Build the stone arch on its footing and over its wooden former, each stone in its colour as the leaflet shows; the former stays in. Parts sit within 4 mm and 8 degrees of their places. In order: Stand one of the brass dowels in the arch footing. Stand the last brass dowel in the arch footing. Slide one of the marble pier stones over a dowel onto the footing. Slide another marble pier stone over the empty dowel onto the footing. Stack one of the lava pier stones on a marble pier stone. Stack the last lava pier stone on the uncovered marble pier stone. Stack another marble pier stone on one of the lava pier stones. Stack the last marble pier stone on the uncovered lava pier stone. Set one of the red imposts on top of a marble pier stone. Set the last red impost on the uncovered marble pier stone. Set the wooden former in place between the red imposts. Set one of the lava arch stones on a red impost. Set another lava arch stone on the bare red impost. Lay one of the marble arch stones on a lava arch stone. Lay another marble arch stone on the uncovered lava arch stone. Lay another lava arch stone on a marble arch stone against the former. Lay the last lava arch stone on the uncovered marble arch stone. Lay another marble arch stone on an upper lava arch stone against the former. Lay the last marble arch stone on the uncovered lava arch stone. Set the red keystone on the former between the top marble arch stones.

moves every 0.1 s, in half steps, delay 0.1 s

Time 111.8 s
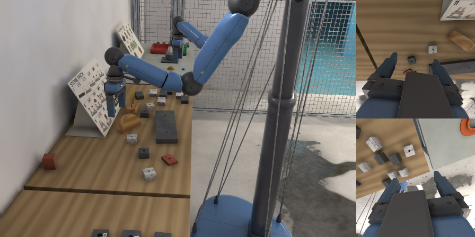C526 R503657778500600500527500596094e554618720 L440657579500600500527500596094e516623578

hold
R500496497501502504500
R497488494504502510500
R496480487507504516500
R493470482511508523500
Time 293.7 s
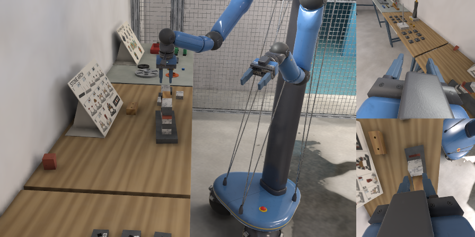C526 R488649656499599515600500506035e547606698 L569614555440538429424500564062e648634649

R502518583483502503500
R503524596482504501500
R505526600482504499500
R505528600483502497500
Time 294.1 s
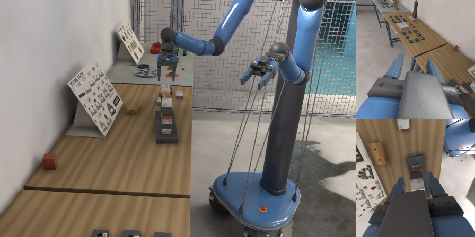C526 R488654674498600502600502504062e553617712 L569614555440538429424500564062e648634649

R503530599482502499500
R502532600482504499500
R502534600482504499500
R503536599482502499500
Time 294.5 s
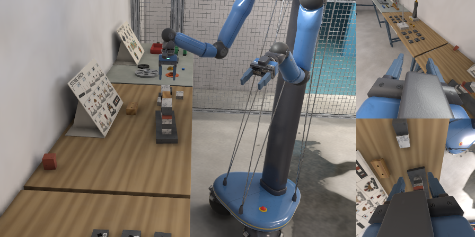C526 R489660697499599488600501501062e560626728 L569614555440538429424500564062e648634649

R505536598483502500500
R502538598482504501500
R503540596482504501500
R503542596482504499500
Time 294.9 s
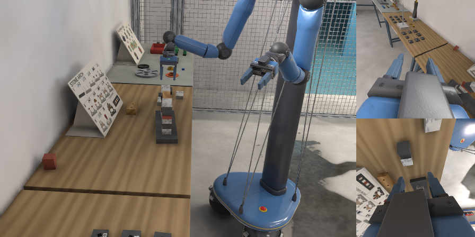C526 R489669718498596473600501499062e568629739 L569614555440538429424500564062e648634649

R503542596482502499500
R502544595483502500500
R503546593484504499500
R502544589484504499500
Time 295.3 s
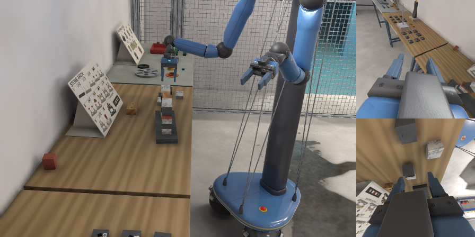C526 R490679739498591460600500497062e569630746 L569614555440538429424500564062e648634649

R502540581486502500500
R503530562490502501500
R502520541494502500500
R500510520
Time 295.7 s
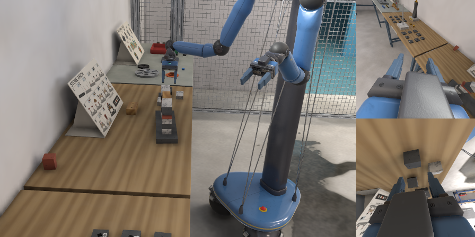C526 R490687755497587450600500495062e566628754 L569614555440538429424500564062e648634649

R500502506500500500500
hold
hold
hold
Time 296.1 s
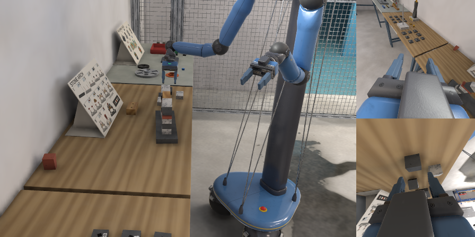C526 R490687757498587450600500495062e565627755 L569614555440538429424500564062e648634649

R500512500
R500528500
R499542499
R499550499
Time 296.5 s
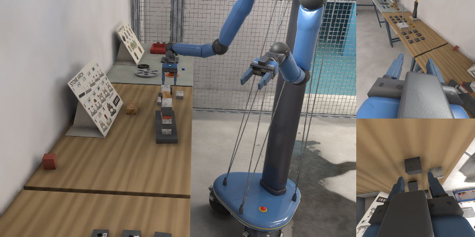C526 R490692757498586450600500495062e564627755 L569614555440538429424500564062e648634649

R500546500
R500534500
R500516500
R501504501
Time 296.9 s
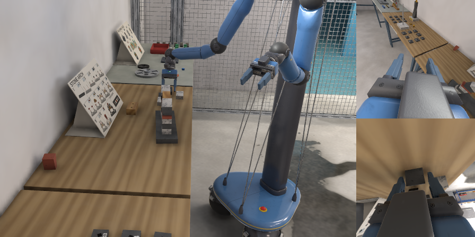C526 R490701757498586450600499495062e562626756 L569614555440538429424500564062e648634649

hold
R500500500500500500473
hold
hold
hold
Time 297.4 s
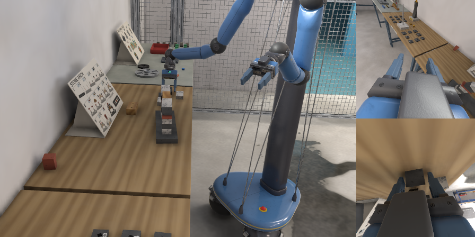C526 R490701757498587450600500495062e562626756 L569614555440538429424500564062e648634649

hold
hold
hold
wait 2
R501482499
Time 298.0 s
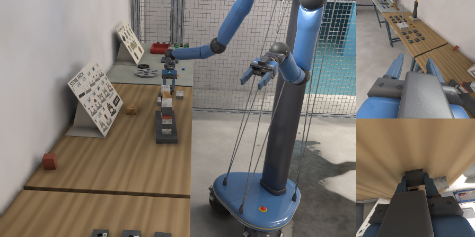C526 R490701757498587450600500495044e562626756 L569614555440538429424500564062e648634649

R501464490503498500500
R500452469507498501500
R500442446510498501500
R500436429511498500500
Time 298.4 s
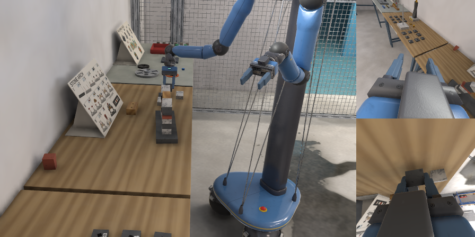C526 R490693752498589454600500496044e565628753 L569614556440538429423500564062e648634649

R498434422514498500500
R497434421514498500500
R498436419514498500500
R498438419514498500500
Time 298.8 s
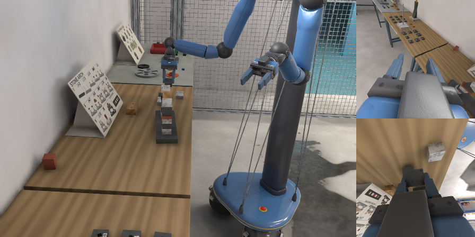C526 R490678735498593464600501497044e570630746 L569614555440538429423500564062e648634649

R500442418514496500500
R498442417514496500500
R498444414514498500500
R497446412514498500500
